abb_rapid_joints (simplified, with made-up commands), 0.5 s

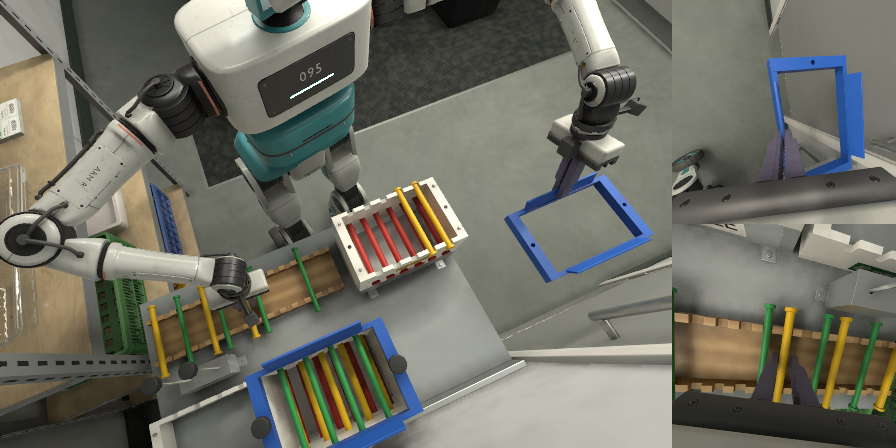R joints 94 72 -124 122 -111 73 -113, 325 -371 27, -4 -17 -99, -20 -97 17, 21. L joints 114 62 -123 89 -83 59 -78, 567 398 178, 34 -7 -94, 92 -19 34, 5. Torso joints 380. Base. Camera 589 -220 912, -33 18 -93, 56 82 -4
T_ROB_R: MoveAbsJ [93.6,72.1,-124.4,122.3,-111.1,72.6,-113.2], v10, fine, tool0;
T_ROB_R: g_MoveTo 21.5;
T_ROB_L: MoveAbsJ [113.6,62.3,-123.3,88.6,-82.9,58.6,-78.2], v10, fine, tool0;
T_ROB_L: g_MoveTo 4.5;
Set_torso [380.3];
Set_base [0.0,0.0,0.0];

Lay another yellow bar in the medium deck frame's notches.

T_ROB_R: MoveAbsJ [94.5,72.7,-123.9,123.0,-110.3,73.7,-113.5], v10, fine, tool0;
T_ROB_R: g_MoveTo 0.5;
T_ROB_L: MoveAbsJ [113.8,62.8,-123.3,89.2,-83.3,58.3,-77.9], v10, fine, tool0;
T_ROB_L: g_MoveTo 0.0;
Set_base [0.2,-0.1,0.0];
